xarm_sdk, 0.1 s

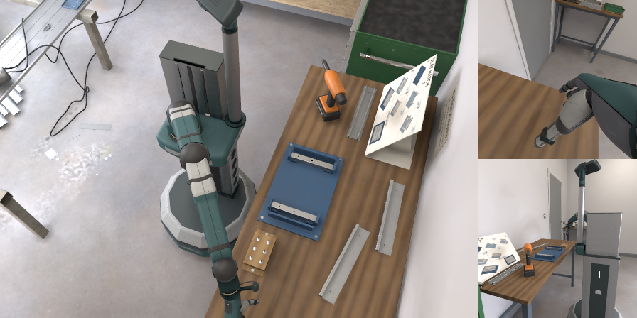R 650 492 118, -19 47 -86, 96 -10 -27, 71, tips 15 -12 123, 16 106 123, 6 43 74. Base. Camera 901 601 1542, -48 -21 -85, -36 93 -3
arm.set_servo_cartesian([649.7, 492.3, 117.9, -162.5, -25.8, 76.3])
arm.set_gripper_position(632)
arm.move_thumb(14.7, -11.9, 122.9)
arm.move_index(15.7, 105.8, 123.5)
arm.move_middle(6.0, 43.3, 74.2)
base.move(0.0, 0.0, 0.0)

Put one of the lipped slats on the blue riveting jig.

arm.set_servo_cartesian([630.9, 513.1, 116.4, -164.5, -24.8, 82.7])
arm.set_gripper_position(436)
arm.move_thumb(14.7, 5.1, 124.9)
arm.move_index(14.7, 86.8, 125.5)
arm.move_middle(5.9, 43.3, 74.5)
base.move(0.2, 0.0, 0.0)
